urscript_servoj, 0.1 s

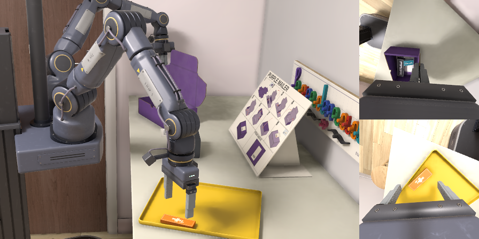R joints 48 28 -24 85 5 50 -79, 250 -644 918, 0 -1 -100, -15 99 -1, 97. L joints 12 35 2 70 -6 72 -89, 556 304 1038, 4 -26 -97, 98 20 -1, 2. Torso joints 551. Base. Camera -141 -1544 1518, 37 86 -35, 93 -38 4
servoj([0.8375, 0.4928, -0.4242, 1.4790, 0.0871, 0.8745, -1.3795]) # right
rq_move(29) # right
servoj([0.2155, 0.6113, 0.0262, 1.2141, -0.1019, 1.2626, -1.5451]) # left
rq_move(251) # left
set_torso([0.551])
set_base([0.000, 0.000, 0.0000])

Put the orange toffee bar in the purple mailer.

servoj([0.8610, 0.4910, -0.3874, 1.4852, 0.0628, 0.8654, -1.5091]) # right
servoj([0.2141, 0.6115, 0.0254, 1.2134, -0.1038, 1.2636, -1.5440]) # left
rq_move(248) # left
set_base([0.000, 0.000, 0.0002])
